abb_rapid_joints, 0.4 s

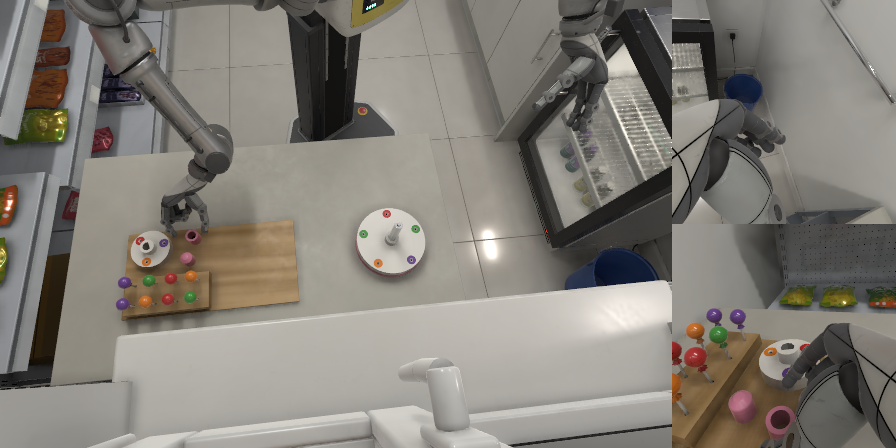R joints 69 118 -123 121 -159 63 13, 261 -736 60, 56 -34 -76, -52 -85 0, 37, tips 13 14 134, 16 87 135, 7 47 80, -11 44 71. L joints 84 43 -50 99 -116 90 -40, 653 -11 340, 30 -69 -66, -60 -67 44, 104, tips 9 10 133, 25 -112 135, 6 -113 135, -11 -113 131. Torso joints 711. Base. Camera 727 -667 950, -27 24 -93, 63 78 2
T_ROB_R: MoveAbsJ [69.4,118.1,-122.7,120.9,-158.9,63.2,12.7], vmax, fine, tool0;
T_ROB_R: g_MoveTo 37.2;
T_ROB_R: Set_thumb [12.6,14.0,133.7];
T_ROB_R: Set_index [16.0,87.4,135.2];
T_ROB_R: Set_middle [6.7,47.3,80.3];
T_ROB_R: Set_ring [-10.7,43.6,70.9];
T_ROB_L: MoveAbsJ [83.9,43.2,-50.3,99.3,-116.5,89.6,-39.9], vmax, fine, tool0;
T_ROB_L: g_MoveTo 103.7;
T_ROB_L: Set_thumb [8.8,9.9,133.1];
T_ROB_L: Set_index [24.9,-112.5,134.8];
T_ROB_L: Set_middle [6.5,-112.6,135.3];
T_ROB_L: Set_ring [-11.4,-113.2,131.3];
Set_torso [711.2];
Set_base [0.0,0.0,0.0];

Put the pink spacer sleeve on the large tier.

T_ROB_R: MoveAbsJ [68.3,114.6,-124.4,119.3,-160.2,63.3,16.8], vmax, fine, tool0;
T_ROB_R: g_MoveTo 31.7;
T_ROB_R: Set_thumb [13.6,19.0,133.7];
T_ROB_R: Set_index [16.0,83.4,135.2];
T_ROB_R: Set_middle [6.7,47.3,80.4];
T_ROB_R: Set_ring [-10.8,43.7,70.2];
T_ROB_L: MoveAbsJ [84.0,43.1,-50.3,99.2,-116.5,89.6,-40.0], vmax, fine, tool0;
Set_base [0.1,0.0,0.0];
